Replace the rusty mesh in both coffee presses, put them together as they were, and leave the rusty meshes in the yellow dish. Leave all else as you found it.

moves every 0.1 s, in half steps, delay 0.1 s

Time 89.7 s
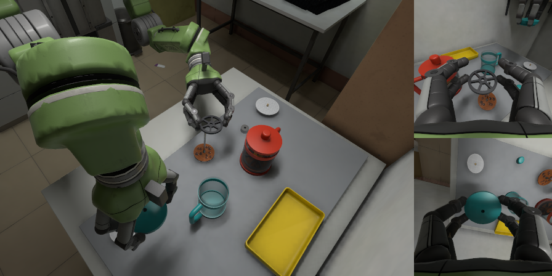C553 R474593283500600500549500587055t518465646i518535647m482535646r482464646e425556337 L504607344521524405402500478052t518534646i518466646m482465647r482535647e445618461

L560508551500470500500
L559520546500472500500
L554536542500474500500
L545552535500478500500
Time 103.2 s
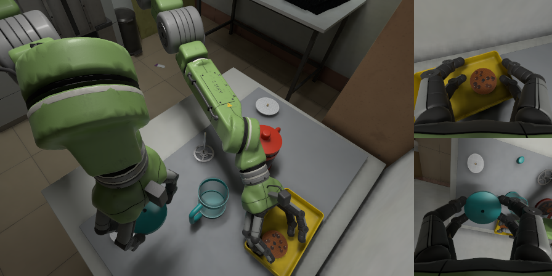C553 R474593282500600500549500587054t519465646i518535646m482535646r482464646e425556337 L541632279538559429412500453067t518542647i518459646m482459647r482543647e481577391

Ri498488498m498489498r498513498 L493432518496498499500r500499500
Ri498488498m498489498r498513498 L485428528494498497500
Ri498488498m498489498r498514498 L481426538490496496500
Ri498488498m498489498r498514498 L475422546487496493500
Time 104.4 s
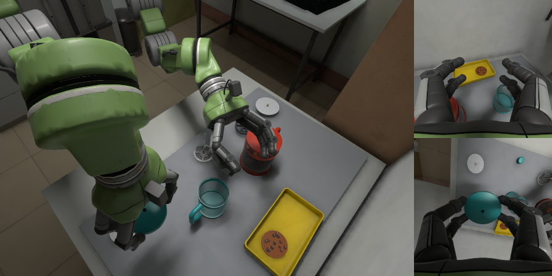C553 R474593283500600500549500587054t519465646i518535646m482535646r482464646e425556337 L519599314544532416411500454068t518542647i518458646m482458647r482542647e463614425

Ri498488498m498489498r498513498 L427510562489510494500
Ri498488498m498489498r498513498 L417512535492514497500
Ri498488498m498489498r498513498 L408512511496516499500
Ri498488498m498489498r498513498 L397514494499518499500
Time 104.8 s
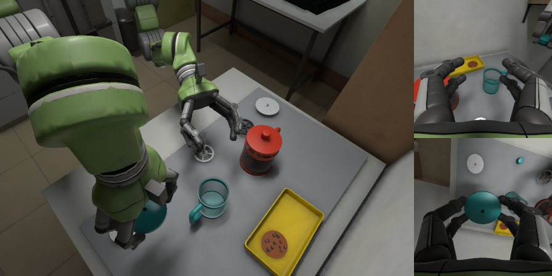C553 R474593283500600500549500587054t519465646i518535646m482535646r482464646e425556337 L500601325536524410407500463068t518542647i518458646m482458647r482542647e451623444

Ri498488498m498489498r498513498 L393514484500518500500
Ri498488498m498489498r498513498 L396516475501516501500
Ri498488498m498489498r498513498 L403518466504514501500
Ri498488498m498489498r498513498 L415526449507510502500
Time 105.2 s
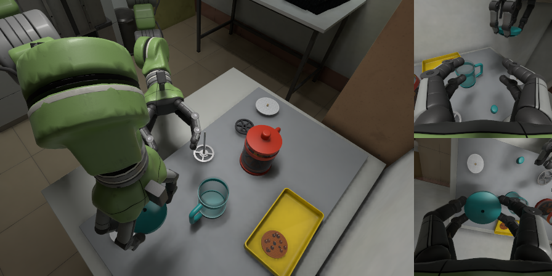C553 R474593283500600500549500587054t519465646i518535646m482535646r482464646e425556337 L479604321526525407404500473068t518542647i518458646m482458647r482542647e448624447

Ri498488498m498489498r498513498 L426532435508508503500
Ri498488498m498489498r498513498 L436534425510504504500
Ri498488498m498489498r498513498 L441536421513502504500
Ri498488498m498489498r498513498 L443536421514502503500
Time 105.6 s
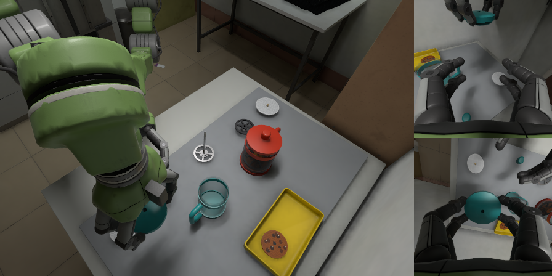C553 R474593283500600500549500587054t519465646i518535646m482535646r482464646e425556337 L463612306522532408403500477068t518542647i518458646m482458647r482542647e446622437

Ri498488498m498489498r498513498 L450538426517500503500
Ri498488498m498489498r498513498 L463548436530500508500
Ri498488498m498489498r498513498 L475554449542500512500
Ri498488498m498489498r498513498 L491548467542500512500
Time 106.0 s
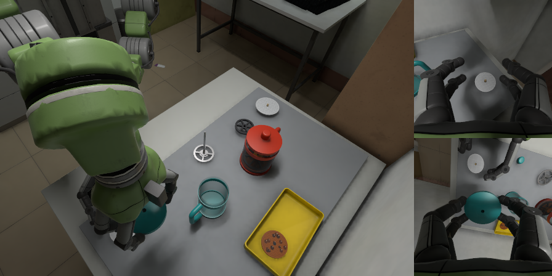C553 R474593283500600500549500587054t519465646i518535646m482535646r482464646e425556337 L453623290520550415403500477068t518542647i518458646m482458647r482542647e443615420

Ri498488498m498489498r498513498 L500534486534502509500
Ri498488498m498489498r498513498 L504518499518502505500
Ri498488498m498489498r498513498 L503502503507500502500
Ri498488498m498489499r498513498
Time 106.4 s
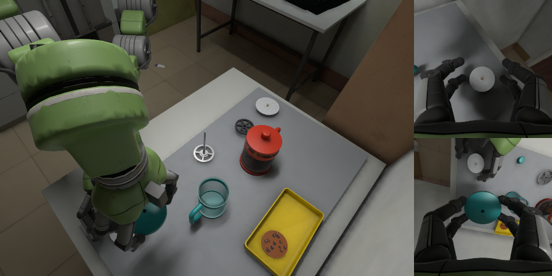C553 R474593282500600500550500587054t519465646i518535646m482535646r482464646e425556337 L453630286517567427403500477068t518542647i518458646m482458647r482542647e443606408

Ri498488498m498489499r498513498
Ri498488498m498489498r498513498 L499500501t500501500i500499500m500499500
Ri498488498m498489498r498513498 L499510501
Ri498488498m498489498r498513498 L501520501
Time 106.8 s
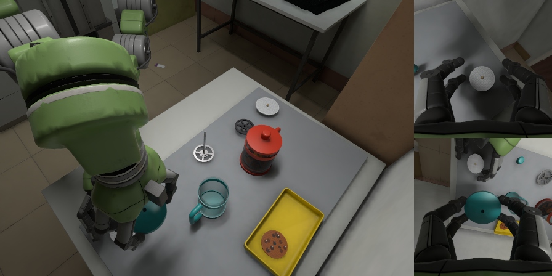C553 R474593283500600500549500587054t519465646i518535646m482535646r482464646e425556337 L453631286517567428403500477069t518542647i518458646m482458647r482542647e443605407

Ri498488498m498489498r498513498 L501522501
Ri498488498m498489498r498513498 L501518499
Ri498488498m498489498r498513498 L500510500
Ri498488498m498489498r498513498
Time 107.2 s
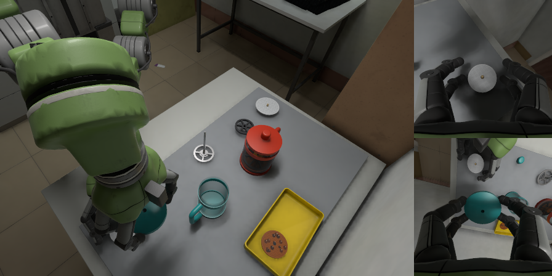C553 R474593283500600500549500587054t519465646i518535646m482535646r482464646e425556337 L453635286517567428403500477069t518543647i518458646m482458646r482542647e443606408

Ri498488498m498489498r498513498
Ri498488498m498489498r498513498
Ri498488498m498489498r498513498
Ri498488498m498489498r498513498
Ri498488498m498489498r498513498
Ri498488498m498489498r498513498 L501498504
Ri498488498m498489498r498513498
Ri498488498m498489498r498513498
Ri498488498m498489498r498513498
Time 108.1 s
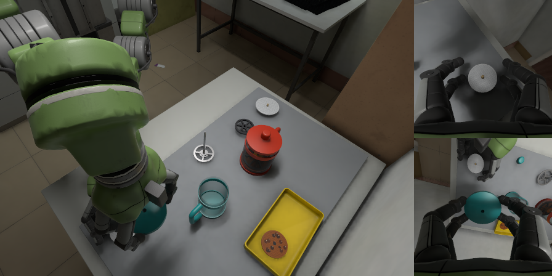C553 R474593283500600500549500587054t519465646i518535646m482535646r482464646e425556337 L453635286517567428403500477069t518543647i518458646m482458646r482542647e443606408

Ri498488498m498489498r498513498
Ri498488498m498489498r498513498 Lt500495500i500505500m500505500r500495500
Ri498488498m498489498r498513498 L500498500
Ri498488498m498489498r498513498 L501498499t500495500i500505500m500505500r500495500
Ri498488498m498489498r498513498 L500498500t500499500i500502500m500502500r500498500
Ri498488498m498489498r498513498 Lt500499500i500502500m500502500r500498500
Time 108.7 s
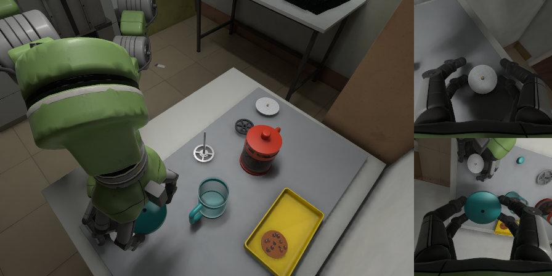C553 R474593282500600500549500587054t519465646i518535646m482535646r482464646e425556337 L453635285517567428403500477059t518538647i518462646m482462647r482538647e443606407

Ri498488498m498489498r498513498 Lt500499500m500502500r500498499
Ri498488498m498489498r498513498
Ri498488498m498489498r498513498 Lt500499500i500501500
Ri498488498m498489498r498513498
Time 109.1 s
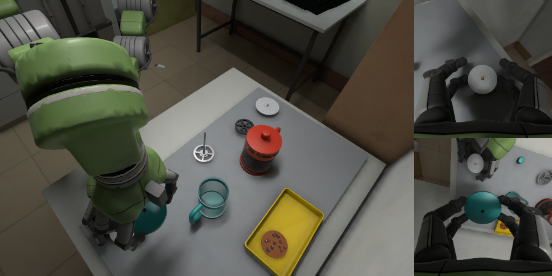C553 R474593283500600500549500587054t519465646i518535646m482535646r482464646e425556337 L453635285517567428403500477057t518537647i518463646m482463647r482537646e443606407

Ri498488498m498489498r498513498 Lr500499500
Ri498488498m498489498r498513498
Ri498488498m498489498r498513498 Lm500502500r500499501
Ri498488498m498489498r498513498
Ri498488498m498489498r498513498 Lm500502500
Ri498488498m498489498r498513498 Lm500502500r500498500
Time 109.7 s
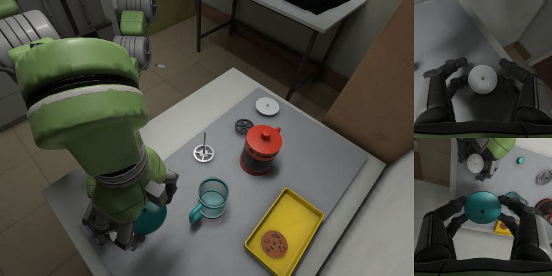C553 R474593283500600500549500587054t519465646i518535646m482535646r482464646e425556337 L453635285517567428403500477057t518536647i518464646m482463647r482537647e443606407

Ri498488498m498489498r498513498
Ri498488498m498489498r498513498 L500494503
Ri498488498m498489498r498513498 L500488503m500502500r500497499
Ri498488498m498489498r498513498 L500478503
Ri498488498m498489498r498513498 L501472504m500503500
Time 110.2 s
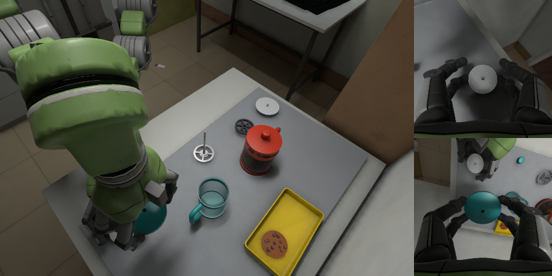C553 R474593282500600500549500587054t519465646i518535646m482535646r482464646e425556337 L453634285517567428403500477057t518536647i518464646m482463647r482537647e443606407

Ri498488498m498489498r498513498 L503468509
Ri498488498m498489498r498513498 L507466516
Ri498488498m498489498r498513498 L516468529500502500500
Ri498489498m498489498r498513498 L530476549
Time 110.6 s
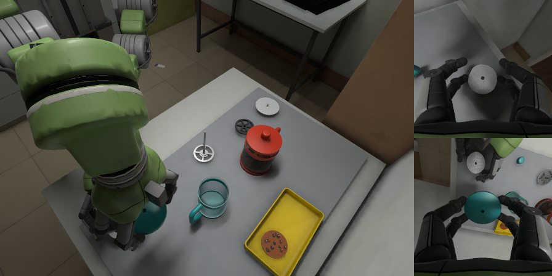C553 R474593282500600500549500587054t519465646i518535646m482535646r482464646e425556337 L454627287517567428403500477057t518536647i518464646m482464647r482536646e444605409

Ri498489498m498489498r498513498 L540484564500502500500
Ri498488498m498489498r498513498 L544484572
Ri498488498m498489498r498513498 L547484574500502500500
Ri498488498m498489498r498513498 L548482573500504500500
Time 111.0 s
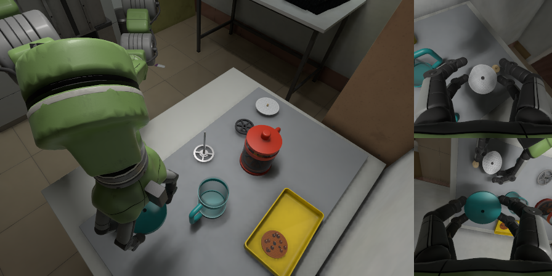C553 R474593283500600500549500587054t519465646i518535646m482535646r482464646e425556337 L462623299516567427402500479057t518536647i518464646m482464647r482536646e447609417

Ri498489498m498489498r498513498 L551478567500504500500
Ri498489498m498489498r498513498 L555472560500504500500
Ri498488498m498489498r498513498 L558468555m500502499
Ri498488498m498489498r498513498 L560464548501504499500r500498500
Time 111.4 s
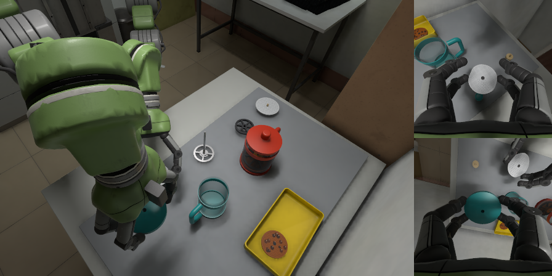C553 R474593283500600500549500587054t519465646i518535646m482535646r482464646e425556337 L473619313513566426402500482057t518536647i518464646m482464647r482536646e451612427

Ri498488498m498489498r498513498 L560462542501504499500
Ri498489498m498489498r498513498 L560460539500504500500
Ri498489498m498489498r498513498 L550466535
Ri498489498m498489498r498513498 L538474528500502500500
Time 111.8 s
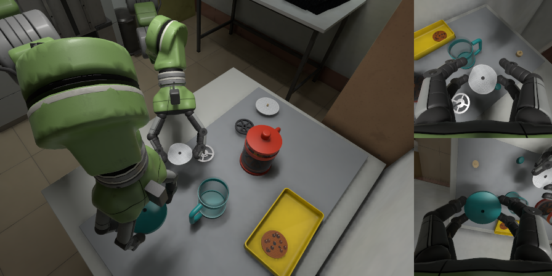C553 R474593283500600500549500587054t519465646i518535646m482535646r482464646e425556337 L488610324511566426401500485057t518536647i518464646m482464646r482536647e457610431

Ri498488498m498489498r498513498 L524484516m500502500
Ri498488498m498489498r498513498 L510492507
Ri498489498m498489498r498513498 Lm500501501
Ri498489498m498489498r498513498
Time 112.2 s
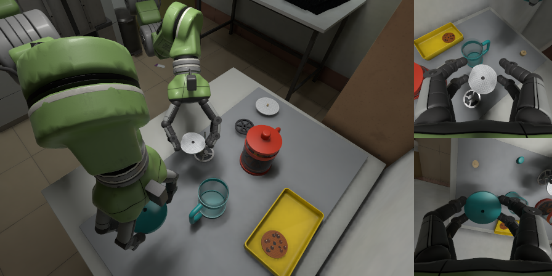C553 R474593283500600500549500587054t519465646i518535646m482535646r482464646e425556337 L492607326510566426401500486057t518536647i518464646m482464646r482536647e459609431

Ri498489498m498489498r498513498
Ri498488498m498489498r498513498
Ri498488498m498489498r498513498
Ri498489498m498489498r498513498
Ri498489498m498489498r498513498 L499500501
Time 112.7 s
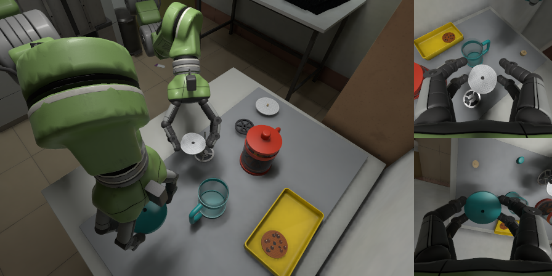C553 R474593283500600500549500587054t519465646i518535646m482535646r482464646e425556337 L492607326511567426401500486057t518536647i518464646m482464647r482536647e459609431

Ri498489498m498489498r498513498 Lm500503499
Ri498489498m498489498r498513498
Ri498489498m498489498r498513498
Ri498489498m498489498r498513498
Ri498489498m498489498r498513498 L500498506
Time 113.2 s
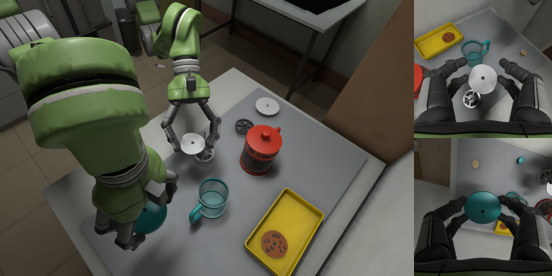C553 R474593283500600500549500587054t519465646i518535646m482535646r482464646e425556337 L492607326511567426401500486057t518536647i518464646m482465646r482536647e458609431

Ri498489498m498489498r498513498 L505498514
Ri498489498m498489498r498513498 L512500527m500501500
Ri498489498m498489498r498513498 L520500541r500497500
Ri498489498m498489498r498513498 L525500549
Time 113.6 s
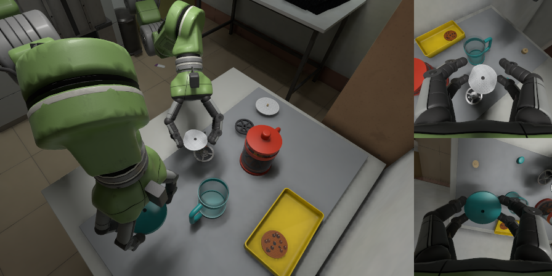C553 R474593283500600500549500587054t519465646i518535646m482535646r482464646e425556337 L494607330511567426401500486057t518536647i518464646m482465646r482536647e459609432

Ri498489498m498489498r498513498 L523504547
Ri498489498m498489498r498513498 L518508539r500498500
Ri498489498m498489498r498513498 L510512521
Ri498489498m498489498r498513498 L504516507m500501500
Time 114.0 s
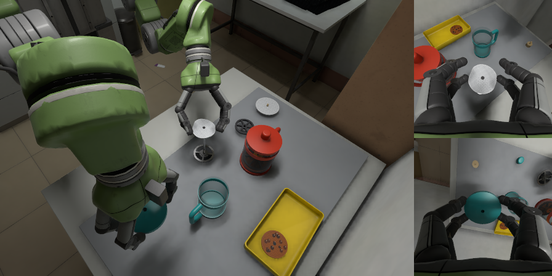C553 R474593283500600500549500587054t519465646i518535646m482535646r482464646e425556337 L499609339511566426401500486057t518536647i518464646m482464647r482535647e459611439

Ri498489498m498489498r498513498 L500516503
Ri498489498m498489498r498513498 L499514501
Ri498489499m498489498r498513498 L499510501
Ri498489499m498489498r498513498 L499508501
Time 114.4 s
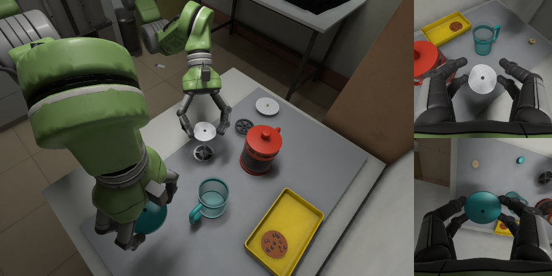C553 R474593283500600500549500587054t519465646i518535646m482535646r482464646e425556337 L499612339511567426401500486057t518536647i518464646m482464647r482536647e458613440

Ri498488498m498489498r498513498
Ri498488498m498489498r498513498 Lr500499500
Ri498488498m498489498r498513498
Ri498488498m498489498r498513498
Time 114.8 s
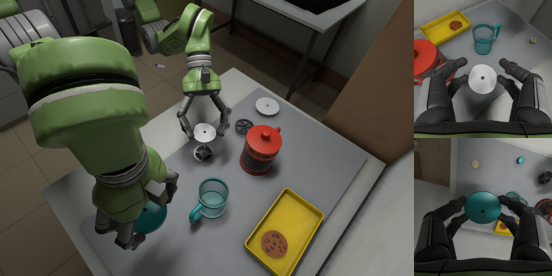C553 R474593283500600500549500587055t519465646i518535647m482535646r482464646e425556337 L499613339511567426401500486057t518536647i518464646m482464647r482536647e458613441

Ri498488498m498489498r498513498 L500500503
Ri498488498m498489498r498513498 L500512503
Ri498488498m498489498r498513498 L497528503
Ri498488498m498489498r498513498 L497542503
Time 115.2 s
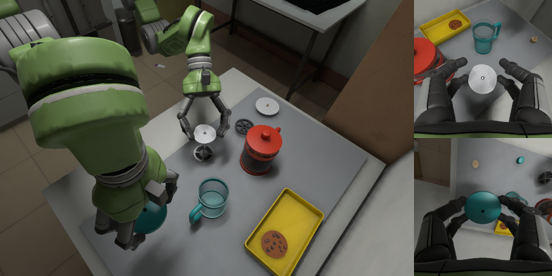C553 R474593283500600500549500587055t519465646i518535647m482535646r482464646e425556337 L499615339511567426401500486057t518536647i518464646m482464647r482536647e457613441

Ri498488498m498489498r498513498 L500552503r500499499
Ri498488498m498489498r498513498 L500554503
Ri498488498m498489498r498513498 L499554501
Ri498488498m498489498r498513498 L499548501
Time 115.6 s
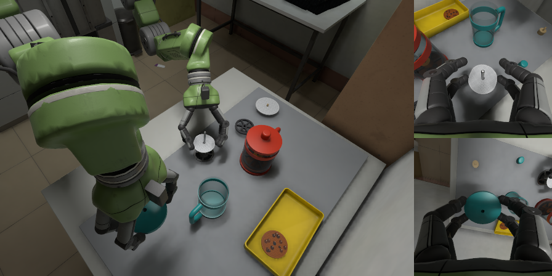C553 R474593283500600500549500587055t519465646i518535647m482535646r482464646e425556337 L499627339511567426401500486057t518536647i518464646m482464647r482536646e455617444

Ri498488498m498489498r498513498 L499538501m500502500r500498500
Ri498488498m498489498r498513498 L500526503
Ri498488498m498489498r498513498 L499520504
Ri498488498m498489498r498513498
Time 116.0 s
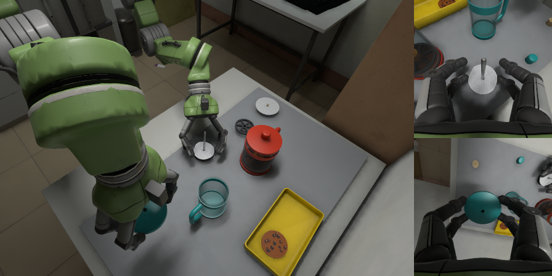C553 R474593283500600500549500587055t519465646i518535647m482535646r482464646e425556337 L499635339511567426401500486057t518536647i518464646m482464647r482536646e454620446

Ri498488498m498489498r498513498 L499502501
Ri498488498m498489498r498513498
Ri498488498m498489498r498513498
Ri498488498m498489498r498513498 Lt500503500i500497500m500498499r500501500
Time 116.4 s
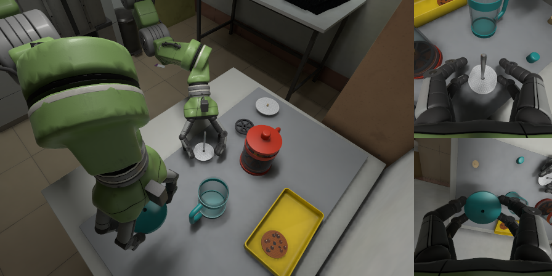C553 R474593283500600500549500587055t519465646i518535647m482535646r482464646e425556337 L499636339511567426401500486057t518536647i518464646m482464647r482536646e454620447

Ri498488498m498489498r498513498 Lt500507500i500493500m500493500r500506501
Ri498488498m498489498r498513498 Lm500492500r500507501
Ri498488498m498489498r498513498 Lm500494500r500506500
Ri498488498m498489498r498513498 Lm500498500
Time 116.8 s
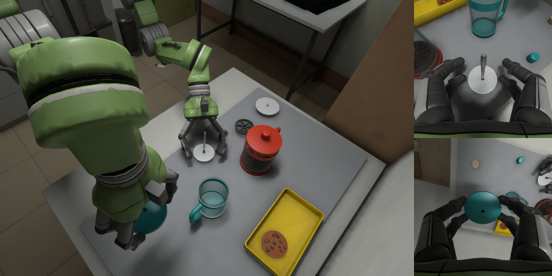C553 R474593283500600500549500587055t519465646i518535647m482535646r482464646e425556337 L499636339511567426401500486069t518543647i518458646m482458647r482542647e454620447

Ri498488498m498489498r498513498 Lr500501499
Ri498488498m498489498r498513498
Ri498488498m498489498r498513498
Ri498488498m498489498r498513498
Ri498488498m498489498r498513498
Ri498488498m498489498r498513498
Ri498488498m498489498r498513498 L499496501
Ri498488498m498489498r498513498 L500486503
Ri498488498m498489498r498513498 L498476507497500500500
Ri498488498m498489498r498513498 L495474521484500498500
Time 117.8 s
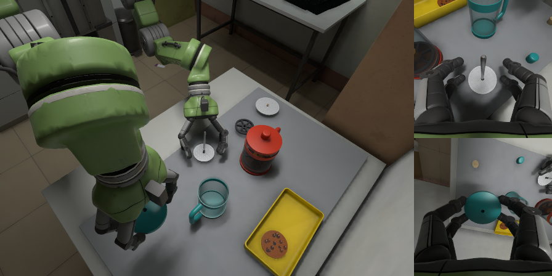C553 R474593283500600500549500587055t519465646i518535647m482535646r482464646e425556337 L499634339511566426401500486070t518543647i518457646m482457647r482543646e454620447

Ri498488498m498489498r498513498 L492478535470498495500e468528556
Ri498488498m498489498r498513498 L489484552459496492500
Ri498488498m498489498r498513498 L489486561452494491500
Ri498488498m498489498r498513498 L500486561453490492500
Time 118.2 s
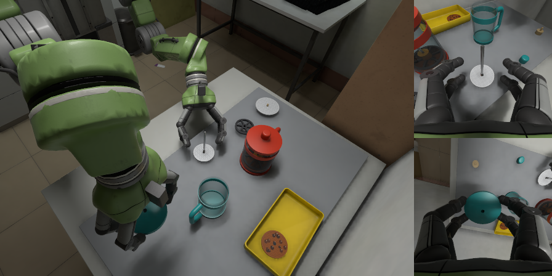C553 R474593283500600500550500587055t519465646i518535647m482535646r482464646e425556337 L497629347514547413401500484070t518543647i518457646m482457647r482543646e443626463

Ri498488498m498489498r498513498 L517490558461484494500
Ri498488498m498489498r498513498 L542496546476478492500
Ri498488498m498489498r498513498 L560500534490474496500
Ri498488498m498489498r498513498 L572500528497472500500
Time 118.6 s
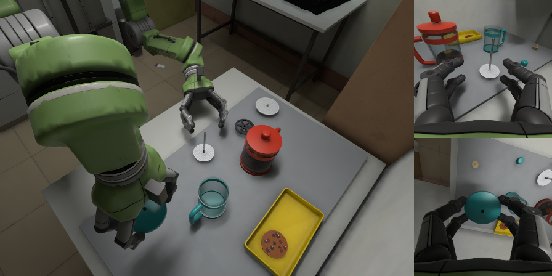C553 R474593283500600500549500587055t519465646i518535647m482535646r482464646e425556337 L504627358528525407404500471070t518543647i518457646m482457647r482543646e435627472

Ri498488498m498489498r498513498 L574500528500470500500
Ri498488498m498489498r498513498 L573498530500470500500
Ri498488498m498489498r498513498 L570500530500470500500
Ri498488498m498489498r498513498 L556500524500476500500
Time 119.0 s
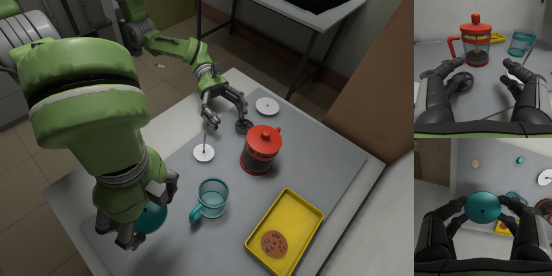C553 R474593283500600500549500587055t519465646i518535647m482535646r482464646e425556337 L521627364547524415413500452070t518543647i518457646m482457647r482543646e437627469

Ri498488498m498489498r498513498 L535500516500484500500
Ri498488498m498489498r498513498 L517498509
Ri498488498m498489498r498513498 L504498504501496499500
Ri498488498m498489498r498513498
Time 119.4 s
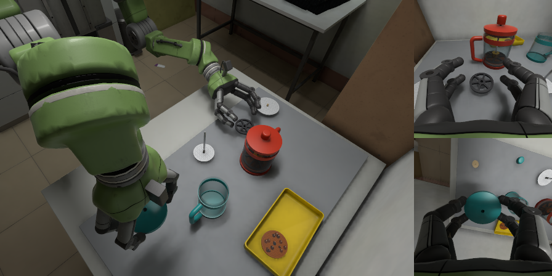C553 R474593283500600500549500587055t519465646i518535647m482535646r482464646e425556337 L528627366555524420418500443070t518543647i518457646m482457647r482543646e438627468

Ri498488498m498489498r498513498 L499500501
Ri498488498m498489498r498513498 Lt500499500i500501500m500501500r500499500
Ri498488498m498489498r498513498 L500508500
Ri498488498m498489498r498513498 L501516499
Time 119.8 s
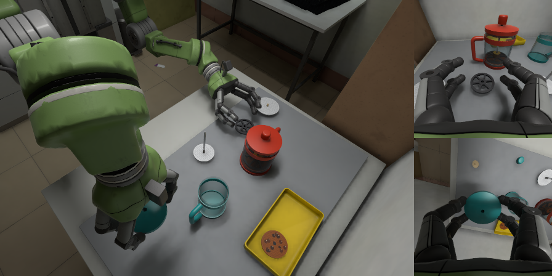C553 R474593283500600500549500587055t519465646i518535647m482535646r482464646e425556337 L528627367556524421418500443070t518543647i518457646m482457647r482543646e438627468

Ri498488498m498489498r498513498 L504522496
Ri498488498m498489498r498513498 L504522496
Ri498488498m498489498r498513498 L503520497
Ri498488498m498489498r498513498 L501516499
